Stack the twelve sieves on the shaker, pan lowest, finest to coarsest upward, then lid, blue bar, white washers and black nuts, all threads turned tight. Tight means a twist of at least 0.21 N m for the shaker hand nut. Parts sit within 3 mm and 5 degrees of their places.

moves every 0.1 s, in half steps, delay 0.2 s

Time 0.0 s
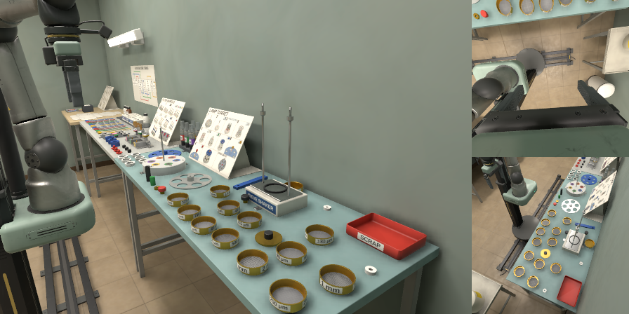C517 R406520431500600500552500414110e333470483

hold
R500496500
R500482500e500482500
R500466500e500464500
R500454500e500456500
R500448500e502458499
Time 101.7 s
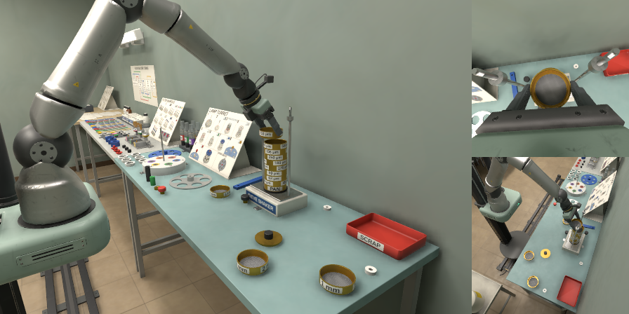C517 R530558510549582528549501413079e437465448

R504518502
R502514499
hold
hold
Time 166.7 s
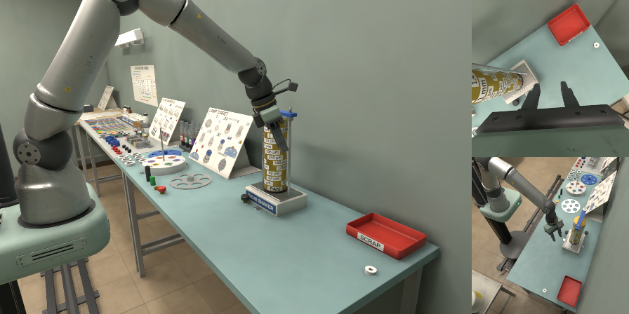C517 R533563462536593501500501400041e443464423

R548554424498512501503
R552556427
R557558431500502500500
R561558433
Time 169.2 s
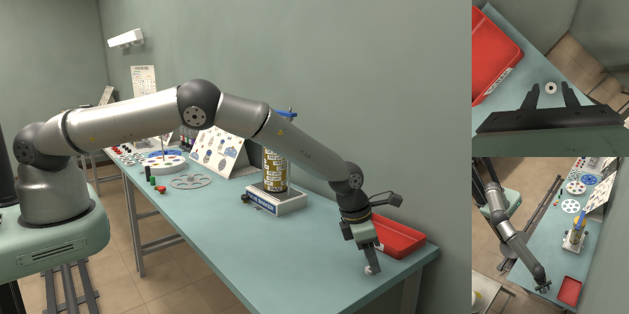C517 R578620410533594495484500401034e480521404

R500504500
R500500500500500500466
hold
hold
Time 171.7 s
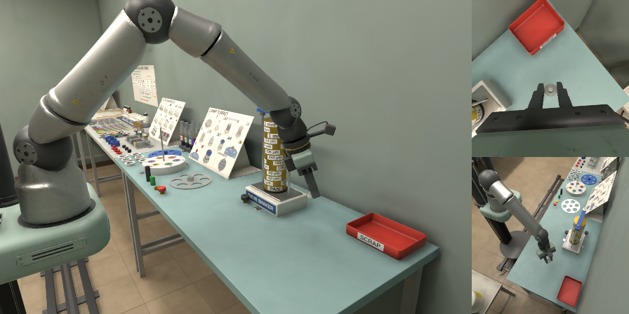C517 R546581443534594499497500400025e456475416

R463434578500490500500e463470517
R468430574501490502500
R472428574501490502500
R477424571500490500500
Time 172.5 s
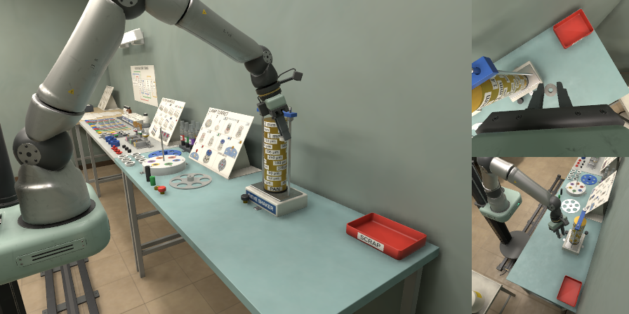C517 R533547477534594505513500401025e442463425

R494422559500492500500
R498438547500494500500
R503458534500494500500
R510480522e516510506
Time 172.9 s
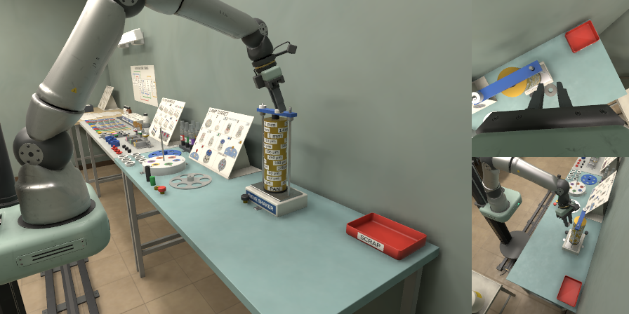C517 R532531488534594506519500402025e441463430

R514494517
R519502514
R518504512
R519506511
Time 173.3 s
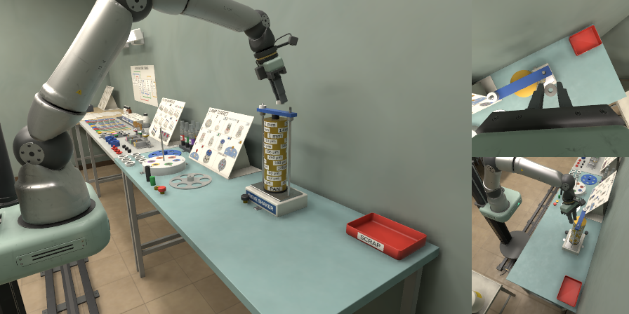C517 R535530492534594507520500402025e444465432

R519504511
R518504512
R518502512
R518502509
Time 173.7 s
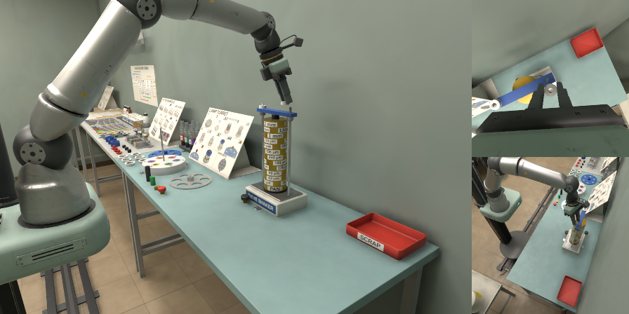C517 R538531494534594507520500402025e448469434

R518504509
hold
R502502503
hold
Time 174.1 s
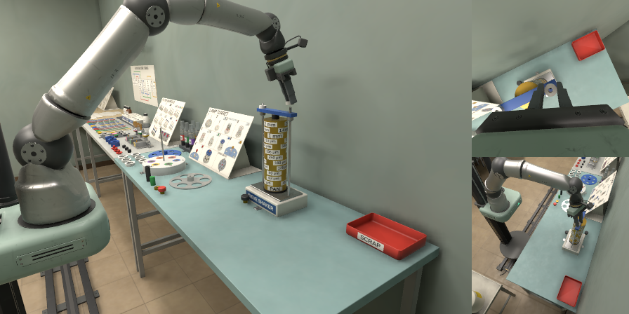C517 R542531496534594507520500402025e451472436

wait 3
R502502499
R503506501
R501510502
R501510502
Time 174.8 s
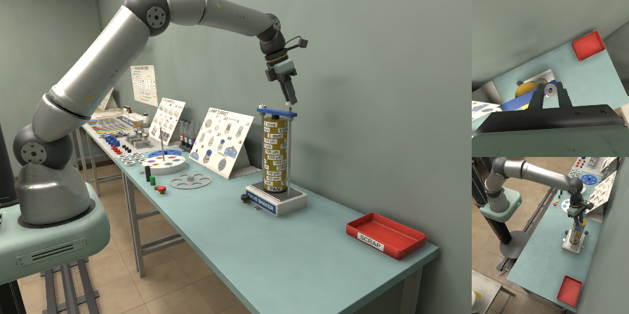C517 R542532496534594507520500402025e451472436

R500508500
R500508500
R500512500
R500516500
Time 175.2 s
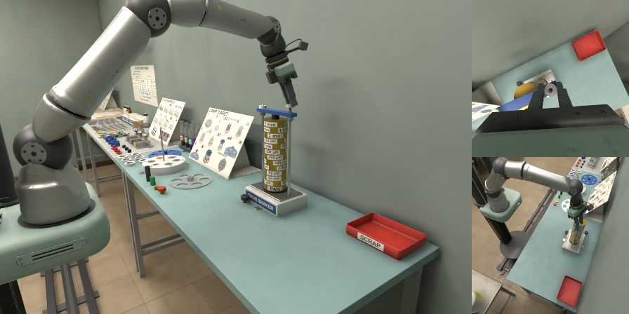C517 R542534496534594507520500402025e452472436

R500516500
R500512500
R500508500
R500506500
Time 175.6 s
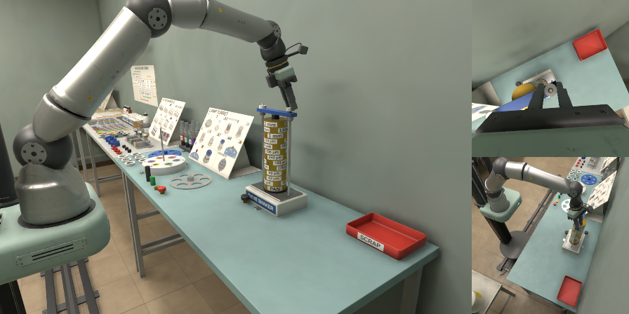C517 R542537496534594507520500402025e452473436

hold
hold
R500500500500500500513
hold
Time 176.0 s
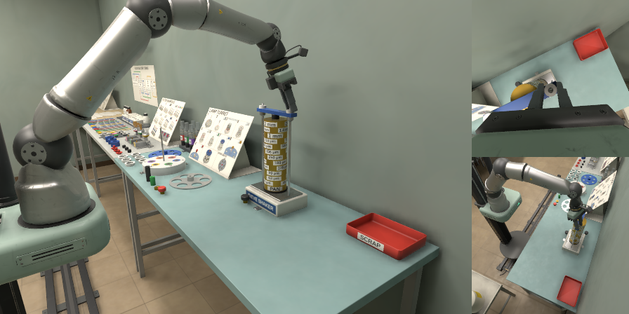C517 R542538496534594507520500402025e452473436

hold
hold
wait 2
R497480499
R489458495
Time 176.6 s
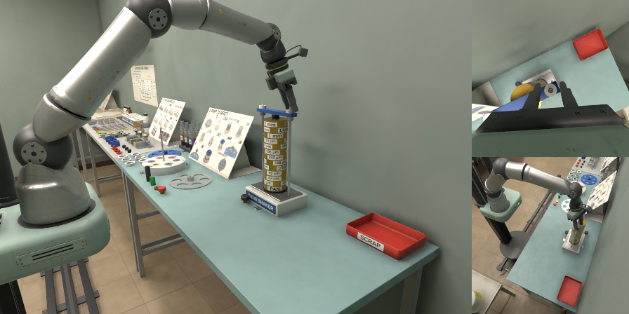C517 R542538496534594507520500402038e452473436

R467452483
R444462477
R426494501e449460481
R420528532e460472498
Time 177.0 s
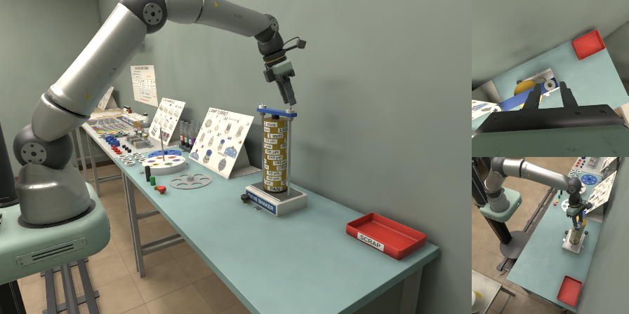C517 R537530494534594507520500402038e445466433

R425548553e472484516
R430550561e482492527
R435550565e490500531
R435552568500500500503e495504535
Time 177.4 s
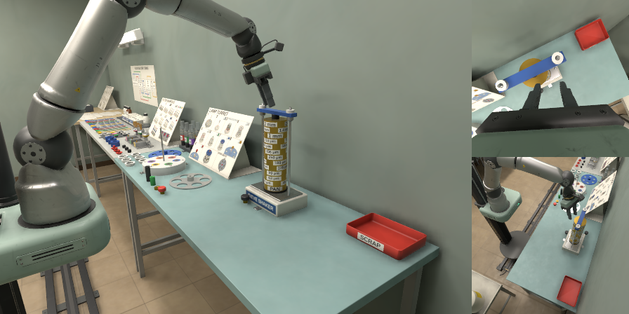C517 R519537503534594507520500402038e438462435

R436552569
R437552568
R442554568
R449558568
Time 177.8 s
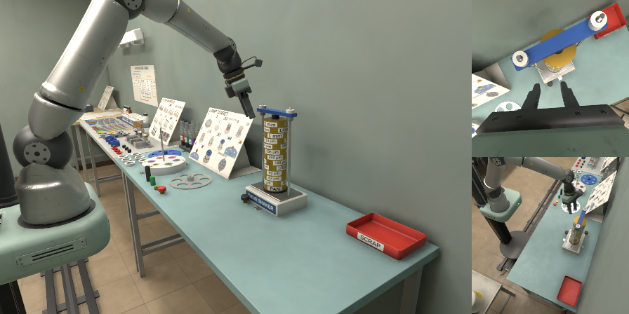C517 R506547516534594507520500402041e437463444

R466566568499504503500
R490572564499510503500
R519576557501520502500
R540574548502530503503
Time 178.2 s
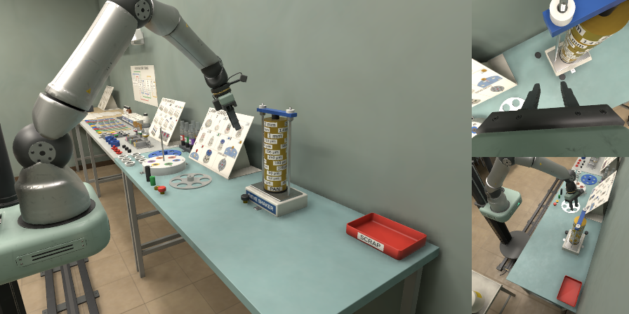C517 R497563533533594505516500401041e440470456

R557572539501532504500e549584559
R569570531501530504500
R573570526502528503500
R570572525501528502500
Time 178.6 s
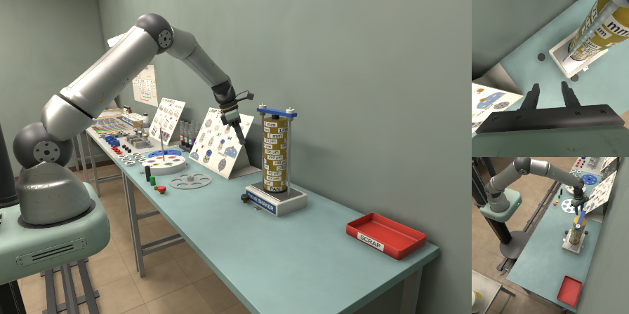C517 R507577541531595499496500400044e450488470

R566578523499528503500
R558584521501528504500
R544588516501518502500
R531588510502506499500
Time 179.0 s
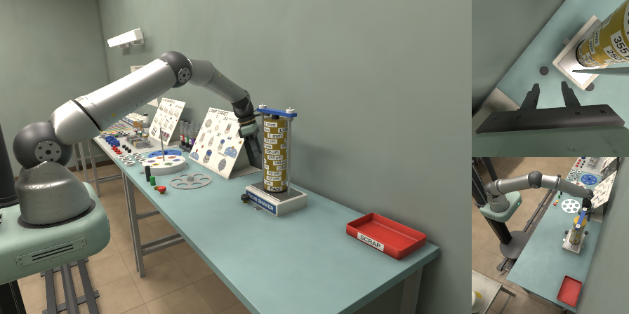C517 R522594546527596492475499403044e456514481

R517572508502502499500
R508552504
R501524502
R502506499
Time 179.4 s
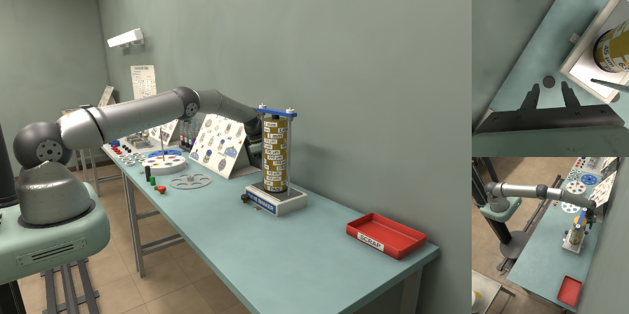C517 R527612549526596491469500405044e457531486

R502500499
hold
hold
hold
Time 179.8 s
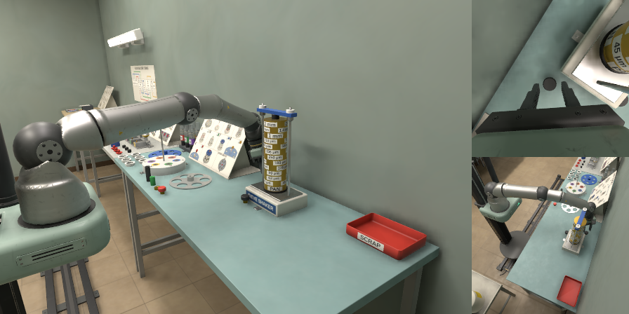C517 R528613548526596492469500405044e457532486

R503512501
R507526500
R507534500
R507532500500500500496
R504528499
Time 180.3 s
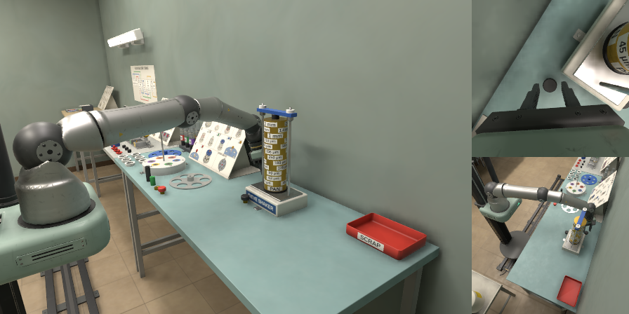C517 R529618548526596491469500405044e457537486

R502524499
R502514499
hold
hold
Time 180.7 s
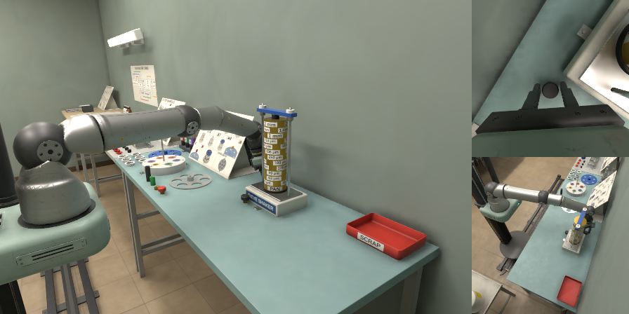C517 R529622548526596491469500405040e457543487

R500500500500500500460
hold
hold
hold
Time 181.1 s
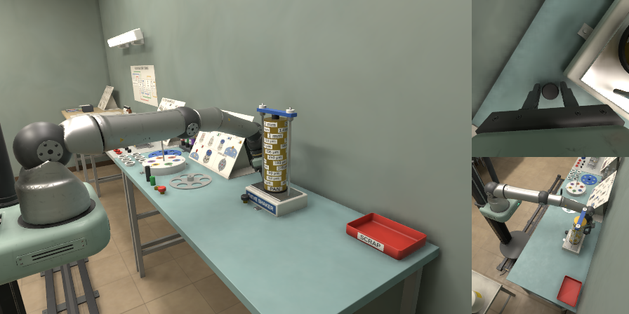C517 R529623548526596492469500405031e457543487

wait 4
R494478502
R485454503
R473428499500498500500e505402482
R462418494500494500500e505386475
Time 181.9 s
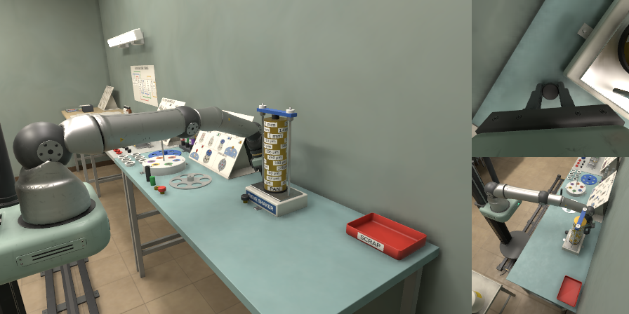C517 R528620549526596492469500405030e457536487

R459420493500482500500
R461436492500470500500
R463446491498466501500
R461446488498464501500
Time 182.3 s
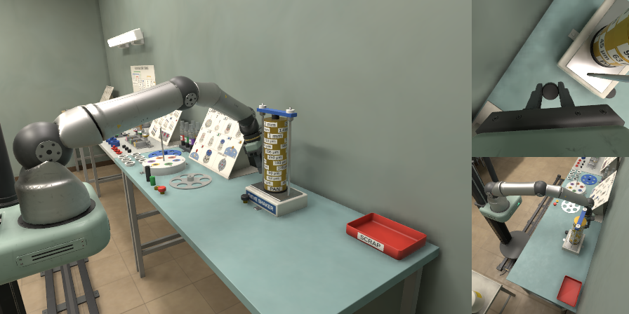C517 R521603548528596494479500402030e457512480

R458446485500464500500
R454446482501464502500
R454450482499464503500
R456452481498464501500
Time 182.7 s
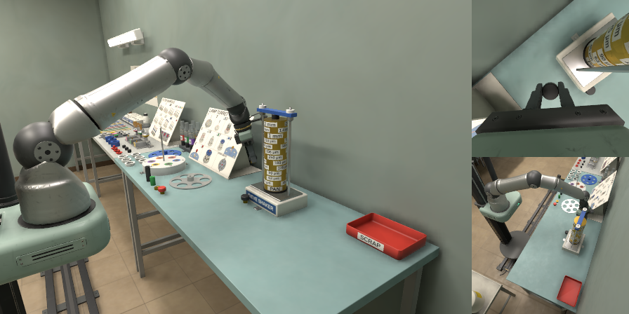C517 R512591545528596502506500400030e454495471

R457452483500464500500
R459452482500464500500
R463452481498464501500
R469452482498462501500
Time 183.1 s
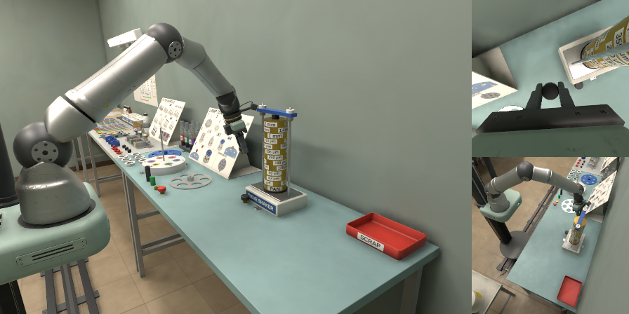C517 R502580541527596510533500406030e450482461

R476450482500462500500e499470448
R482450483501464502500
R489450481499464503500
R496448483500464500500
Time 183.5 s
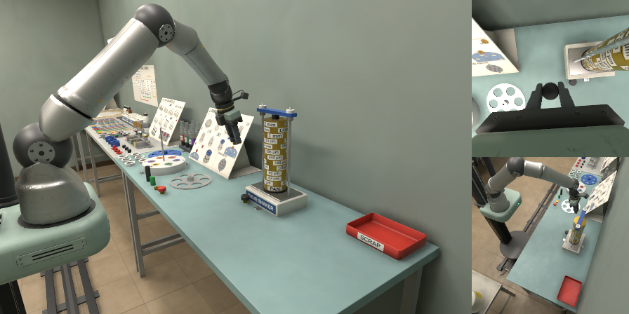C517 R496570537523596516559500419030e449475450

R502448482500464500500
R509448482500464500500
R518448483500464500500
R522446483498464501500
